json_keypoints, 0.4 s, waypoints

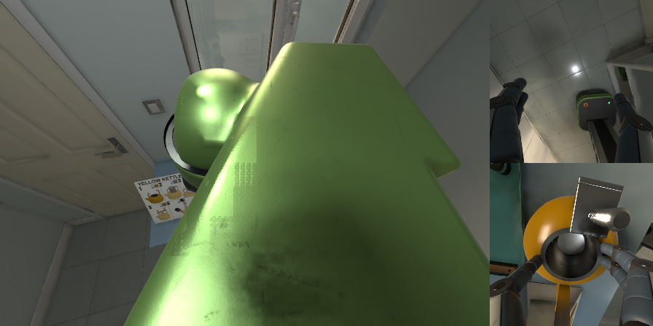R 56 -522 113, 0 1 -100, -56 83 1, 84, tips 0 -52 145, 12 50 146, -12 50 147. L 624 266 207, 10 -2 -99, -18 -98 0, 126, tips 0 75 145, 12 -74 147, -12 -74 147. Base. Head -85 57. Camera 39 -70 1030, 5 -55 -83, -100 -9 0
{"right": {"points": [55.9, -524.0, 233.1, 84.9, -565.5, 112.5, 26.5, -479.1, 113.8], "thumb": [0.0, -51.6, 145.2], "index": [11.5, 49.9, 146.3], "middle": [-11.5, 49.8, 146.5]}, "left": {"points": [611.5, 268.9, 326.6, 610.6, 194.6, 207.4, 637.4, 338.2, 207.3], "thumb": [0.0, 75.2, 145.4], "index": [11.5, -74.1, 146.5], "middle": [-11.5, -74.1, 146.5]}, "base": [0.0, 0.0, 0.000], "head": [-1.483, 0.987]}

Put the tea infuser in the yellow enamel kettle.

{"right": {"points": [55.6, -522.9, 233.0, 85.6, -566.3, 112.5, 25.0, -477.2, 113.5], "thumb": [0.0, -53.9, 145.1], "index": [11.5, 52.0, 146.3], "middle": [-11.5, 51.8, 146.5]}, "left": {"points": [610.9, 269.6, 327.0, 610.2, 195.4, 207.7, 637.0, 339.0, 207.6]}, "base": [0.4, 0.4, 0.001], "head": [-1.479, 0.987]}
